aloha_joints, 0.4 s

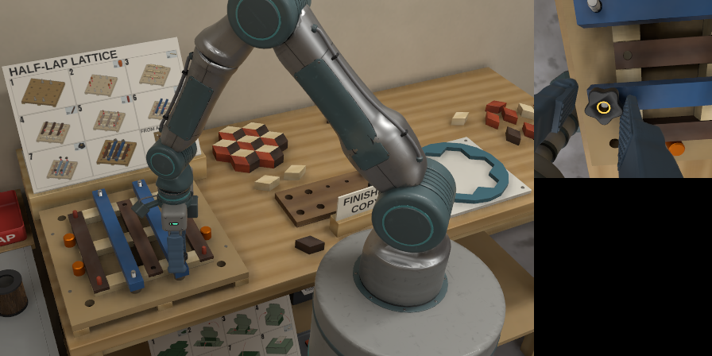R joints -45 36 120 0 23 155, 357 327 95, 1 1 -100, 94 -35 0, 49. Torso joints 298. Base. Camera -655 604 1077, 72 -34 -60, -41 -91 2
[-0.786, 0.621, 2.101, 0.000, 0.407, 2.712, 0.55, 0.298, 0.000, 0.000, 0.000]

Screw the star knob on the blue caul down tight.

[-0.782, 0.623, 2.097, 0.005, 0.409, 2.702, 0.61, 0.298, 0.000, 0.000, 0.000]
